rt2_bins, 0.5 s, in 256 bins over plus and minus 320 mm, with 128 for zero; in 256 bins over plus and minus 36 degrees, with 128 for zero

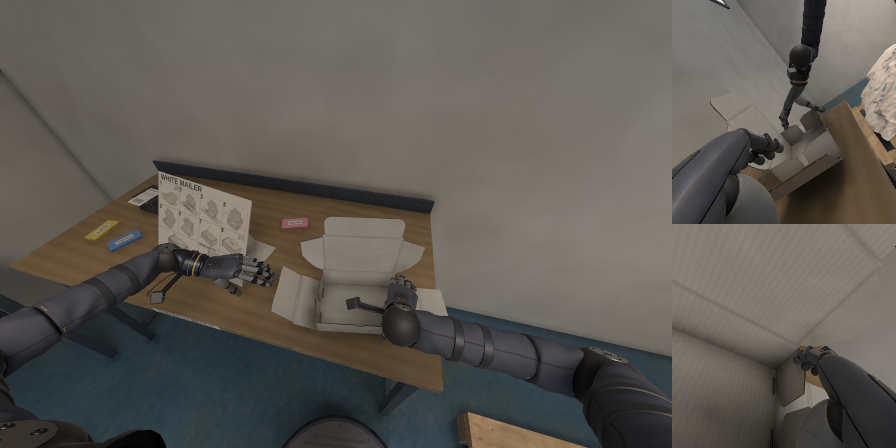R 446 -116 865, 11 -3 -99, 96 -26 11, 96, tips 15 -33 110, 21 125 112, 4 125 113, -12 126 109, -30 121 88. L 437 272 923, 4 -52 -85, -7 85 -53, 96, tips 15 12 123, 21 -106 124, 4 -107 125, -12 -107 122, -28 -103 103. Base. Head 6 43. Camera 131 8 1480, 72 7 -69, 10 -100 0

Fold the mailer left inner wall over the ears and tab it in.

0 128 128 128 128 128 128 0 128 128 128 128 128 128 128 128 128 128 128 128 128 128 128 129 131 117 113 128 125 4 128 126 128 128 130 128 128 130 128 128 131 128 128 130 129 128 128 128 128 128
